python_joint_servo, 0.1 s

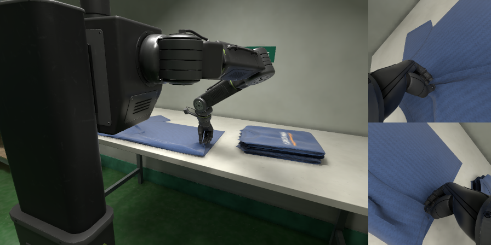R joints 90 31 -122 94 69 -53 76, 507 -126 33, -37 1 -93, 93 -3 -37, 0, tips 13 38 102, 18 49 105, 3 47 104, -11 44 102, -24 46 92. L joints 58 42 -62 56 64 -61 9, 619 360 38, -28 1 -96, -96 3 28, 0, tips 13 -36 102, 18 -49 105, 3 -48 104, -10 -44 102, -24 -46 92. Torso joints 748. Base. Camera -351 -393 408, 88 36 -30, 39 -92 1
right.servo_j([1.564, 0.541, -2.132, 1.643, 1.211, -0.920, 1.331])
right.gripper.move(0.000)
right.move_thumb(0.013, 0.038, 0.102)
right.move_index(0.018, 0.049, 0.105)
right.move_middle(0.003, 0.047, 0.104)
right.move_ring(-0.011, 0.044, 0.102)
right.move_little(-0.024, 0.046, 0.092)
left.servo_j([1.011, 0.734, -1.079, 0.983, 1.120, -1.061, 0.160])
left.gripper.move(0.000)
left.move_thumb(0.013, -0.036, 0.102)
left.move_index(0.018, -0.049, 0.105)
left.move_middle(0.003, -0.048, 0.104)
left.move_ring(-0.010, -0.044, 0.102)
left.move_little(-0.024, -0.046, 0.092)
torso.move(0.748)
base.move(0.000, 0.000, 0.000)

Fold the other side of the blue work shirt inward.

right.servo_j([1.581, 0.554, -2.128, 1.662, 1.220, -0.932, 1.326])
right.move_thumb(0.014, 0.045, 0.099)
right.move_index(0.017, 0.043, 0.103)
right.move_middle(0.004, 0.046, 0.104)
right.move_ring(-0.011, 0.045, 0.102)
left.servo_j([1.021, 0.735, -1.075, 0.978, 1.123, -1.071, 0.152])
left.move_thumb(0.014, -0.042, 0.100)
left.move_index(0.017, -0.043, 0.103)
left.move_middle(0.003, -0.047, 0.104)
left.move_ring(-0.010, -0.045, 0.102)
